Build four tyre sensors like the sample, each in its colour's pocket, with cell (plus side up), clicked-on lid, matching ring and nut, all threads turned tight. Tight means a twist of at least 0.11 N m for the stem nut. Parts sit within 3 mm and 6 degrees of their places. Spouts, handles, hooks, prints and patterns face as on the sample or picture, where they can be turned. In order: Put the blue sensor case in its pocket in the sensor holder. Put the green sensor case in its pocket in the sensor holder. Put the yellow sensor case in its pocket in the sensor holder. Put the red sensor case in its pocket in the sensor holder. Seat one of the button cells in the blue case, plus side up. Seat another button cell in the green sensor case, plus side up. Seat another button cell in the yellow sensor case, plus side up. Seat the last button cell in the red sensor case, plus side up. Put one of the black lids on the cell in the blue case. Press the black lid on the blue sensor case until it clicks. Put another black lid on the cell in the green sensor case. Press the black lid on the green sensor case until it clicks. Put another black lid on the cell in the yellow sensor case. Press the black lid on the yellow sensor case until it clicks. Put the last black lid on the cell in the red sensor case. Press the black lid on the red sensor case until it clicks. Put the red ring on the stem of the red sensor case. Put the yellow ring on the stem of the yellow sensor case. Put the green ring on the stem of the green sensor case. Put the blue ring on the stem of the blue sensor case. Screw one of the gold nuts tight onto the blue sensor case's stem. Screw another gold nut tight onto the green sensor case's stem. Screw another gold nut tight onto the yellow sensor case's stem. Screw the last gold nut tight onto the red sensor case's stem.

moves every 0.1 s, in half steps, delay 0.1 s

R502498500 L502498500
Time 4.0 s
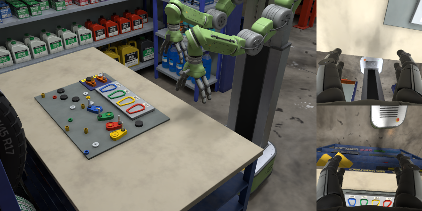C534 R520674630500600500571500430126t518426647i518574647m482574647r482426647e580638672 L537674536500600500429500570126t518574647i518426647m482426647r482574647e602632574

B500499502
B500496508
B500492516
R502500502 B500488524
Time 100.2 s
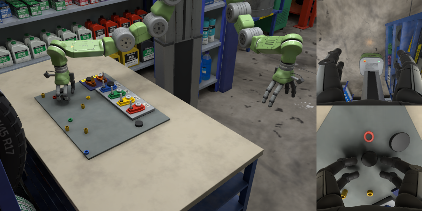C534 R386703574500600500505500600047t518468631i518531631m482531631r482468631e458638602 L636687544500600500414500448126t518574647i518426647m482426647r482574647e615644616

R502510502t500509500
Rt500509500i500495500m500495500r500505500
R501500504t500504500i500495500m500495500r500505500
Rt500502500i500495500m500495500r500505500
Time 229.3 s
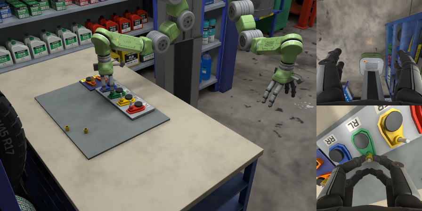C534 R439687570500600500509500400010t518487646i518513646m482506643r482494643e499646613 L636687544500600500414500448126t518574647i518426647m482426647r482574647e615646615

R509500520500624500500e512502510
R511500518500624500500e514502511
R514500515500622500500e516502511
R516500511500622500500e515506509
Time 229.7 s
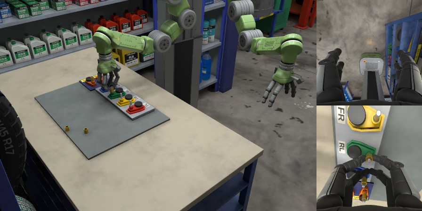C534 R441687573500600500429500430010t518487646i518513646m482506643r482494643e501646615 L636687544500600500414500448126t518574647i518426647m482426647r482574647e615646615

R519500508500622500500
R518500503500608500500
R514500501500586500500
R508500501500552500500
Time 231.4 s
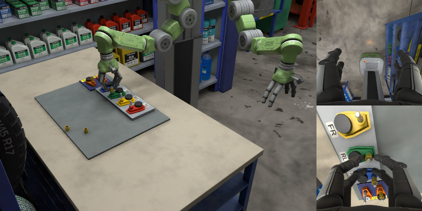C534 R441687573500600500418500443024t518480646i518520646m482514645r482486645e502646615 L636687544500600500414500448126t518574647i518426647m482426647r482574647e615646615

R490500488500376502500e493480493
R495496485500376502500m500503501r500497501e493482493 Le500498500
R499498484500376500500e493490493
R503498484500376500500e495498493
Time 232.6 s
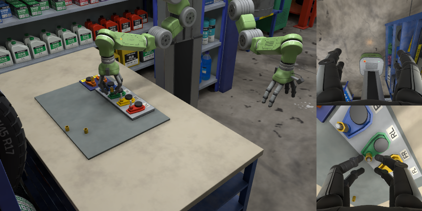C534 R445687565500600500599500513026t518480646i518521646m482520647r482480646e502641613 L636687544500600500414500448126t518574647i518426647m482426647r482574647e615645616

R516498511500376500500e512506510
R514498515498376500500e512504510
R511500518500376500500e512504510
R509498520500376500500e510502510
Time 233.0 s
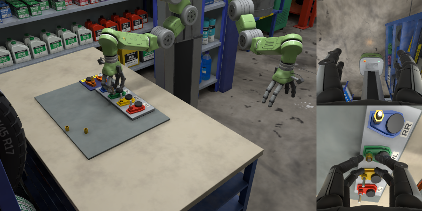C534 R448687568500600500553500585026t518480646i518521646m482520647r482480646e505642615 L636687544500600500414500448126t518574647i518426647m482426647r482574647e615646616

R504498521500380500500t500502500i500498500m500497500r500502500e509502508
R501498518500400500500t500504500i500495500m500495500r500505500e507498507
R497498514500426500500t500504500m500495500e503498505
R499498508500458500500t500504500i500495500m500495500r500505500e502498502
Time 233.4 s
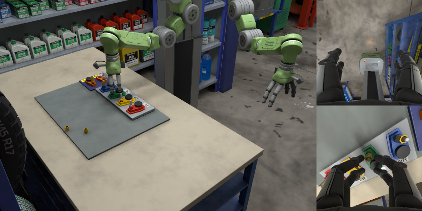C534 R448687571500600500478500598020t518482646i518518646m482517647r482482647e507642617 L636687544500600500414500448126t518574647i518426647m482426647r482574647e615646616

R499500504500490500500t500504500i500495500m500496500r500505500
R502500498500530500500t500502500i500498500m500499500r500501500
R503498492500564500500t500504499i500494498m500493498r500506498
R502498488500594500500t500508496i500487494m500487494r500513494
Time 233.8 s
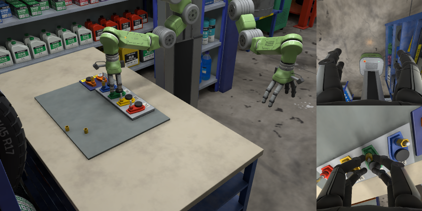C534 R448687571500600500480500598014t518485646i518515647m482513647r482487646e507642618 L636687544500600500414500448126t518574647i518426647m482426647r482574647e615645616

R499500486500612500500t500513494i500480491m500481491r500519491
R495500485500620500500i500482492m500486493r500514493
R490500486500622500500i500481492e484510485
R488500488500620500500i500482492e486500487
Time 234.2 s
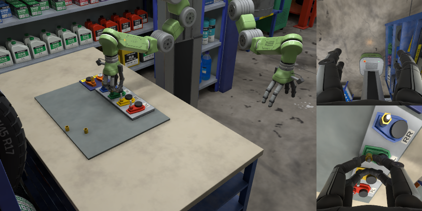C534 R447687567500600500556500583010t518487646i518513646m482505643r482494643e504646615 L636687544500600500414500448126t518574647i518426647m482426647r482574647e615646616

R485500491498620500500e486500489
R482500497498622500500e486504489
R482500501500622500500e487502492
R483500503500622500500e489500494
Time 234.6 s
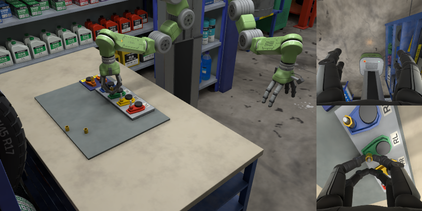C534 R444687565500600500600500500010t518487645i518513646m482505643r482494643e501647612 L636687544500600500414500448126t518574647i518426647m482426647r482574647e615646616

R482500507500622500500e491502494
R484500511500622500500e492502497
R487500514500620500500e494502499
R491500517500620500500e497500504
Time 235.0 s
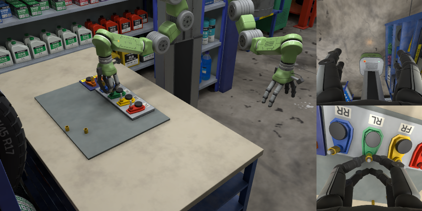C534 R441687567500600500573500431010t518487645i518513646m482505643r482494643e499647612 L636687544500600500414500448126t518574647i518426647m482426647r482574647e615646615

R492500519500622500500e501500506
R496500520500622500500e505502507
R500500520500622500500e508502510
R504500521500622500500e510502510
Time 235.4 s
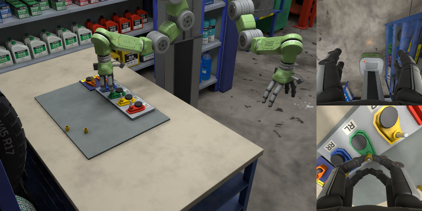C534 R439687571500600500484500401010t518487645i518513646m482505643r482494643e499647613 L636687544500600500414500448126t518574647i518426647m482426647r482574647e615646615

R509500520500622500500e514504511
R513500517500620500500e516504511
R516500515500622500500e516502511
R516500511500622500500e517504509
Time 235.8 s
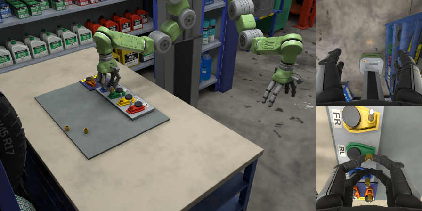C534 R441687573500600500421500439010t518487645i518513646m482505643r482494643e501647615 L636687544500600500414500448126t518574647i518426647m482426647r482574647e615646615

R519500508500620500500e513508506
R518500503500606500500
R514500501500584500500
R508500501500550500500
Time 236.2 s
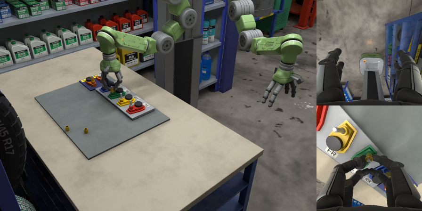C534 R444687574500600500401500514010t518487645i518513646m482505643r482494643e504649616 L636687544500600500414500448126t518574647i518426647m482426647r482574647e615646615

hold
hold
hold
R500498502t500506498i500491497m500494498r500506498
R500496502500496500500t500499500i500499500m500499500r500501500
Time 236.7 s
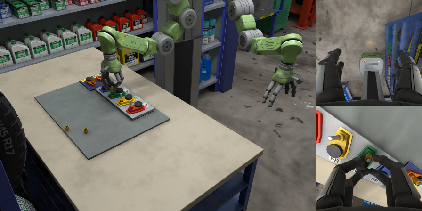C534 R445687574500600500404500528010t518487646i518513646m482506643r482494643e504650616 L636687544500600500414500448126t518574647i518426647m482426647r482574647e615646615

R497496504500478500500i500501500m500501500r500499500
R493496503500452500500t500499500i500501500m500501500r500498500
R487498502500420500500t500498499i500502499m500502499r500498499
R484498501500398500500t500497500i500502500m500503500r500498500
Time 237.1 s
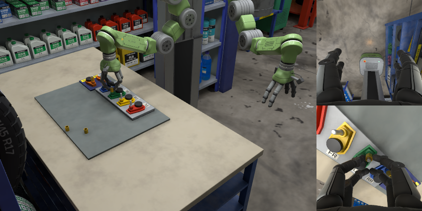C534 R444687574500600500400500505014t518485646i518515646m482507644r482492644e504649616 L636687544500600500414500448126t518574647i518426647m482426647r482574647e615646615

R484498499500386500500t500495500i500505500m500509501r500492501
R485498495500384500500t500496501m500510503r500490503e493474495
R487498492500384500500m500509502r500491502e493472495 Le500494500
R490498488498384502500m500506502r500494502e495474495 Le500498500
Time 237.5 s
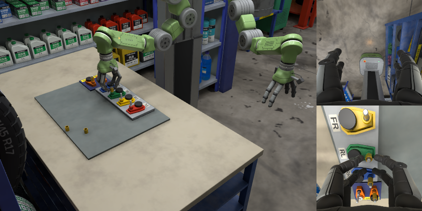C534 R441687573500600501427501432023t518480646i518519646m482516645r482484645e502644615 L636687544500600500414500448126t518574647i518426647m482426647r482574647e615646616

R494500487498384500500e495484495
R497498485500384500500e493492493
R499496484500384502500m500501500r500499500e494498491
R503498484500384500500r500499500e497496493 Le500502498
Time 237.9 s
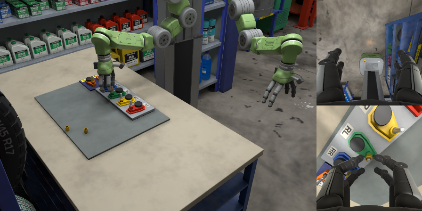C534 R439687570500600500501500400025t518479646i518520646m482520647r482480646e501640614 L636687544500600500414500448126t518574647i518426647m482426647r482574647e615645616

R506498487500382500500e499498496
R512498488498382500500e503502496
R514498490498384500500e504502499
R516498493500384500500e506500501
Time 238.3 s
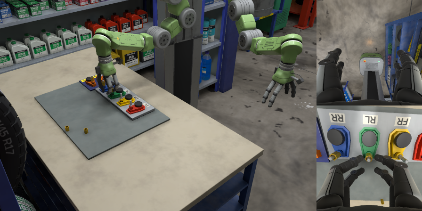C534 R441687566500600500582500442025t518479646i518520646m482520647r482480646e501640613 L636687544500600500414500448126t518574647i518426647m482426647r482574647e615646616

R517498497500384500500e508502501
R518498499500384500500e511504506
R518498503500384500500e513504508
R517498507500384500500e513504508
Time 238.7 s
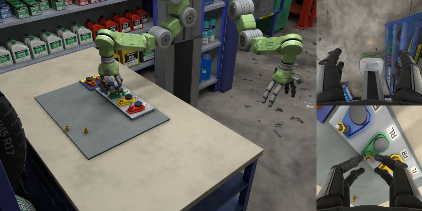C534 R444687565500600500599500511025t518479646i518520646m482520647r482480646e502641613 L636687544500600500414500448126t518574647i518426647m482426647r482574647e615646616

R516500511500382500500e514504511
R516500515500382500500e514502511
R513498517500384500500e514502511
R509498518500384500500e510502510
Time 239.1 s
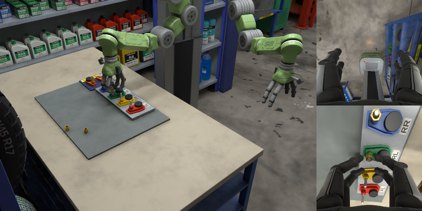C534 R447687567500600500559500581025t518479646i518520646m482520647r482480646e505641615 L636687544500600500414500448126t518574647i518426647m482426647r482574647e615646615

R505498519500384500500e509504508
R500498520500388500500t500502500i500498500m500497500r500502500e507502507
R499498518500406500500t500505500i500496500m500495500r500505500e505500505
R497498514500430500500e502498502
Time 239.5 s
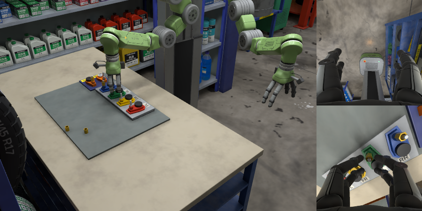C534 R448687571500600500482500598023t518480646i518519646m482519647r482480646e507642617 L636687544500600500414500448126t518574647i518426647m482426647r482574647e615646615

R499500508500462500500t500505500i500496500m500495500r500505500
R502500502500492500500t500505500i500496500m500496500r500505500
R502498498500530500500i500496500
R503498492500564500500t501503499i500496499m500496499r500504499
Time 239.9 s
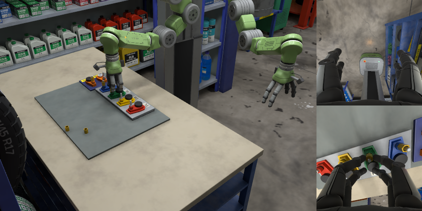C534 R448687571500600500463500593013t518486647i518515646m482514647r482486647e507642618 L636687544500600500414500448126t518574647i518426647m482426647r482574647e615646615

R502500488498594500500t501507496i500488495m500489495r500510495
R499500484498614500500t500512494i500481491m500483492r500516492
R495500483500622500500r500514493
R492500486500622500500t500512495i500481492m500488495r500512495e484510485
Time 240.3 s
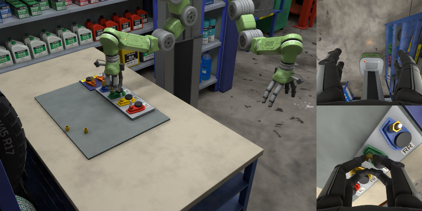C534 R448687568500600500531500595010t518488646i518514646m482506643r482494643e506645616 L636687544500600500414500448126t518574647i518426647m482426647r482574647e615646615

R490500488500622500500e486502487
R487500492498622500500e486498489
R485500495498622500500e486500489
R482500499500622500500e486500489
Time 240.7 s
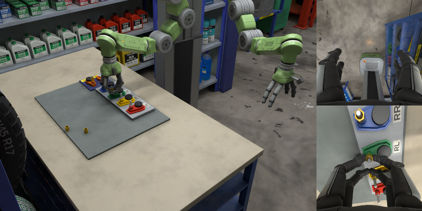C534 R445687566500600500596500528010t518488646i518513646m482505644r482494644e502646613 L636687544500600500414500448126t518574647i518426647m482426647r482574647e615646615

R481500503500624500500e485500491
R482500507500622500500e489502494
R484500509498622500500e491502496
R485500514498622500500e494502499
